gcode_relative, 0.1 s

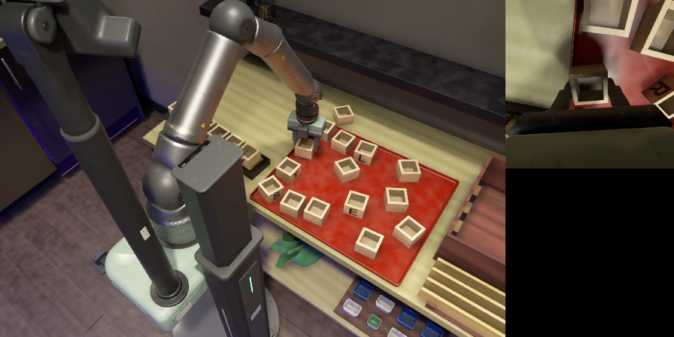R -28 -483 822, 0 0 -100, -96 -27 0, 56. Base. Camera -509 296 1795, 44 -47 -76, -78 -62 -7

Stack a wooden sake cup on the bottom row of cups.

G91 G1 X4.5 Y1.7 Z14.4 A0.0 B0.0 C2.4 S46.4
